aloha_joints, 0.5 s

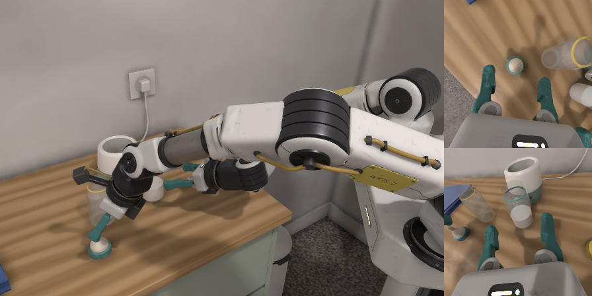R joints 39 118 80 109 -9 -88 89, 565 -58 970, 91 -24 -34, -26 -97 0, 72. L joints 16 62 35 71 125 -30 32, 669 129 974, 49 -4 -87, -9 -100 0, 72. Torso joints 735. Camera 367 695 1531, 11 -84 -53, -99 -15 4
[0.284, 1.085, 0.609, 1.239, 2.184, -0.531, 0.558, 1.00, 0.678, 2.054, 1.392, 1.897, -0.166, -1.529, 1.554, 1.00, 0.735]

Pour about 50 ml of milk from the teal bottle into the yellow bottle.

[0.199, 1.341, 0.593, 0.958, 2.158, -0.523, 0.504, 1.00, 0.562, 2.032, 1.310, 1.518, -0.354, -1.305, 1.793, 1.00, 0.736]
